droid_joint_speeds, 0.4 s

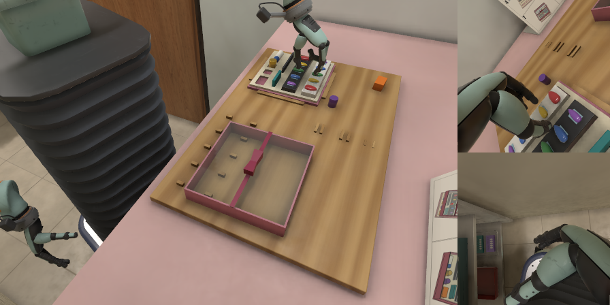R joints -27 13 -20 64 -142 1 -79, 135 -235 552, 67 57 -47, -5 -60 -80, 81, tips 13 -10 103, 18 89 104, 3 90 105. L joints -8 58 -6 119 52 -70 58, 377 399 877, 0 0 -100, -99 -14 0, 19, tips 13 -17 104, 13 -61 105, 5 -36 62. Torso joints 315. Base. Camera 661 -176 1255, -47 48 -74, 74 68 -2

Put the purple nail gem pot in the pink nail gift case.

[-0.01, 0.00, 0.01, 0.01, 0.00, 0.01, 0.00, 0.00, 0.000, 0.000, 0.000, 0.000, 0.000, 0.000, 0.000, 0.000, 0.000, 0.68, -0.32, -0.27, -0.49, -0.09, -0.38, 0.28, 0.76, 0.000, 0.000, 0.000, 0.000, 0.000, 0.000, 0.000, 0.000, 0.000, -0.001, 0.000, 0.000, 0.000]
